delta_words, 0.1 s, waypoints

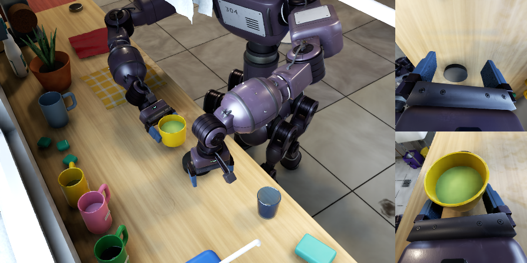R -138 911 933, 62 40 -68, -74 0 -67, 82. L -4 866 704, 0 100 0, -95 0 -30, 94. Camera 966, -3 70 71, 100 5 0

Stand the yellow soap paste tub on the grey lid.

R left 1 tipaway 0 close 8 L left 1 near 1 tipaway 0
